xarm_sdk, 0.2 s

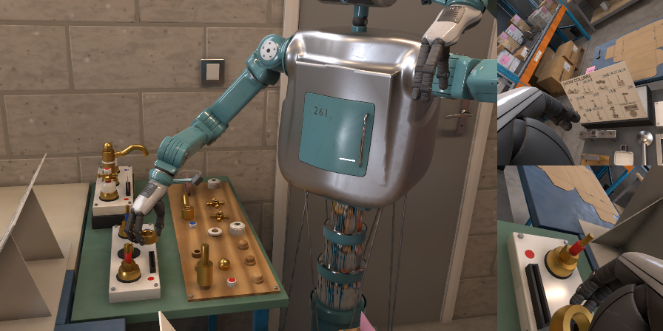R 494 -305 76, -1 -3 -100, 100 -3 -1, 42, tips 15 15 124, 22 71 125, 4 73 125. L 401 318 530, 0 0 -100, -100 0 0, 96, tips 15 12 123, 21 -106 124, 4 -106 125. Base. Camera 1289 598 696, -75 -56 -34, -61 79 3
right.set_servo_cartesian([494.5, -304.8, 76.2, -179.3, 1.9, 88.2])
right.set_gripper_position(374)
right.move_thumb(15.1, 14.8, 124.1)
right.move_index(21.8, 70.9, 125.1)
right.move_middle(3.7, 73.3, 125.1)
left.set_servo_cartesian([400.9, 318.3, 530.5, 179.8, 0.0, -90.0])
left.set_gripper_position(850)
left.move_thumb(15.2, 12.0, 123.1)
left.move_index(21.2, -105.7, 124.2)
left.move_middle(4.1, -106.2, 125.3)
base.move(0.0, 0.0, 0.0)

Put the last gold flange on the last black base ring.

right.set_servo_cartesian([520.2, -334.5, 83.5, -178.8, 2.7, 98.0])
right.set_gripper_position(245)
right.move_thumb(15.2, 35.8, 121.1)
right.move_index(21.1, 58.8, 122.1)
right.move_middle(4.0, 65.7, 123.0)
left.set_servo_cartesian([401.0, 318.4, 530.3, 179.8, 0.0, -90.0])
base.move(-0.1, 0.0, 0.0)
